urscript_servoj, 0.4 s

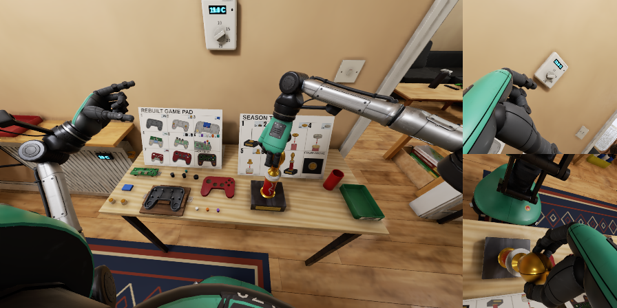R joints 90 21 -87 78 103 -94 -101, 479 -43 269, 34 -12 -93, -87 34 -36, 41, tips 15 19 124, 25 75 126, 6 74 125, -10 42 56, -22 42 51. L joints 2 14 47 117 104 -65 18, 412 366 450, 42 -91 8, -83 -42 -37, 72, tips 15 12 123, 15 -105 124, 6 -43 75, -10 -40 66, -22 -39 60. Torso joints 343. Base. Camera 98 19 627, 70 17 -70, 23 -97 -1
servoj([1.5682, 0.3691, -1.5147, 1.3626, 1.7946, -1.6492, -1.7661]) # right
rq_move(147) # right
set_thumb([0.015, 0.019, 0.124]) # right
set_index([0.025, 0.075, 0.126]) # right
set_middle([0.006, 0.074, 0.125]) # right
set_ring([-0.010, 0.042, 0.056]) # right
set_little([-0.022, 0.042, 0.051]) # right
servoj([0.0421, 0.2358, 0.8210, 2.0373, 1.8210, -1.1301, 0.3088]) # left
rq_move(65) # left
set_thumb([0.015, 0.012, 0.123]) # left
set_index([0.015, -0.105, 0.124]) # left
set_middle([0.006, -0.043, 0.075]) # left
set_ring([-0.010, -0.040, 0.066]) # left
set_little([-0.022, -0.039, 0.060]) # left
set_torso([0.343])
set_base([0.000, 0.000, 0.0000])

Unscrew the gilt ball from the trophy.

servoj([1.5970, 0.3471, -1.5494, 1.4069, 1.6889, -1.8212, -2.6875]) # right
rq_move(186) # right
set_thumb([0.015, 0.033, 0.122]) # right
set_index([0.024, 0.066, 0.124]) # right
set_middle([0.006, 0.067, 0.123]) # right
set_ring([-0.011, 0.042, 0.056]) # right
set_little([-0.021, 0.041, 0.051]) # right
servoj([0.0432, 0.2374, 0.8211, 2.0387, 1.8205, -1.1292, 0.3115]) # left
set_index([0.015, -0.106, 0.124]) # left
set_middle([0.006, -0.044, 0.075]) # left
set_base([0.000, 0.000, 0.0001])
